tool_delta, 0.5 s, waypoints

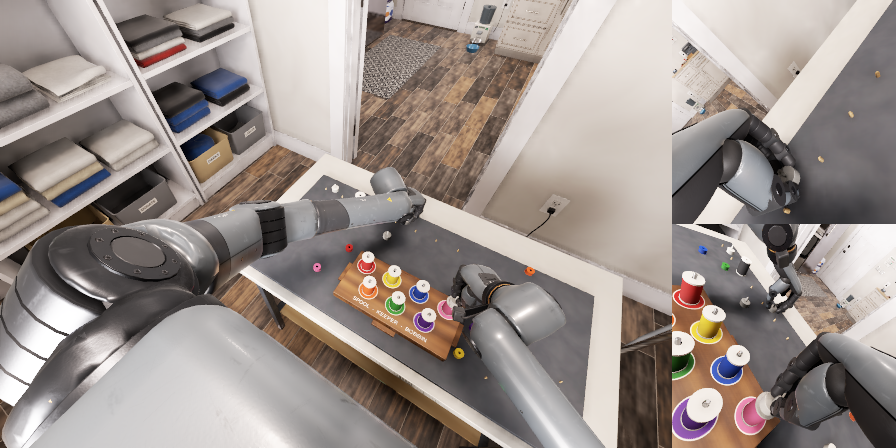R 279 612 262, 0 100 1, 9 -1 100, 0, tips 16 37 124, 24 53 125, 6 50 124, -13 41 67. L 222 692 550, 0 100 2, -82 1 -57, 16, tips 16 -29 124, 25 -62 125, 6 -62 124, -14 -42 57. Camera 723, 0 79 61, 100 0 0

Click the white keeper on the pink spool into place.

R500498518501500499500t501505498i500498499m500498499r500500495 L500500501500500500485t501489497i499506498m500504498r500501500
